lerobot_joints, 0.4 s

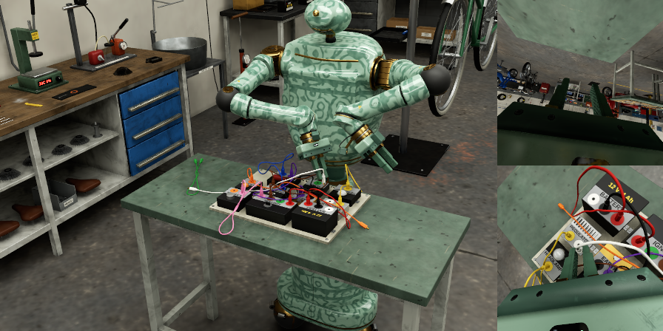R joints 83 8 -101 112 -151 72 -141, 359 123 989, 27 47 -84, 84 -55 -4, 11. L joints 117 46 -129 128 135 -142 45, 358 361 1078, -1 74 -67, -100 -2 -1, 40. Torso joints 395. Base. Camera 1938 888 1877, -75 -51 -43, -54 84 -5
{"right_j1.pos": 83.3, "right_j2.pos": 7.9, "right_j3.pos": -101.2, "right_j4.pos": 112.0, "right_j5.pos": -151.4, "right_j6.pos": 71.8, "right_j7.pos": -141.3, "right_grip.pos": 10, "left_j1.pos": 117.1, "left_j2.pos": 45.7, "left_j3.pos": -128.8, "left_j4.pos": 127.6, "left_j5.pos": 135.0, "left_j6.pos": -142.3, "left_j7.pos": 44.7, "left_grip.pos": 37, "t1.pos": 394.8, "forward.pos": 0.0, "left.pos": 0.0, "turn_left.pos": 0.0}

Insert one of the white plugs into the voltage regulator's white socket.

{"right_j1.pos": 81.4, "right_j2.pos": 1.9, "right_j3.pos": -107.5, "right_j4.pos": 103.2, "right_j5.pos": -152.1, "right_j6.pos": 65.6, "right_j7.pos": -141.0, "right_grip.pos": 0, "left_j1.pos": 116.9, "left_j2.pos": 45.6, "left_j3.pos": -128.8, "left_j4.pos": 127.5, "left_j5.pos": 134.8, "left_j6.pos": -142.2, "left_j7.pos": 44.7, "left_grip.pos": 37, "t1.pos": 396.0, "forward.pos": 0.0, "left.pos": 0.0, "turn_left.pos": 0.0}
